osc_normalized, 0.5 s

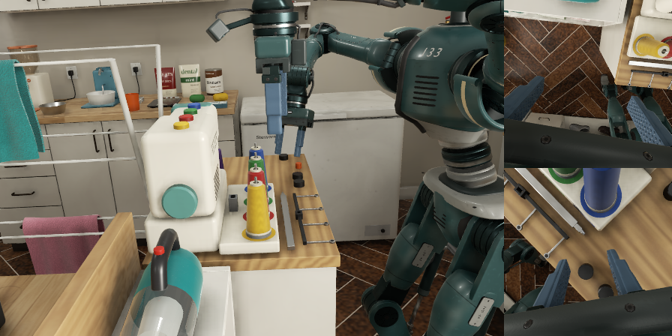R 388 -189 112, 23 27 -94, 77 -64 0, 50. L 501 306 328, 0 0 -100, -26 -96 0, 110. Base. Camera 618 960 480, -10 -94 -33, -99 13 -5

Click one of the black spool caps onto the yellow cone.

[-0.162, -0.259, -0.232, -0.039, 0.017, 0.527, 0.09, 0.000, 0.000, 0.000, 0.000, 0.000, 0.000, -1.00, 0.000, 0.000, 0.000]
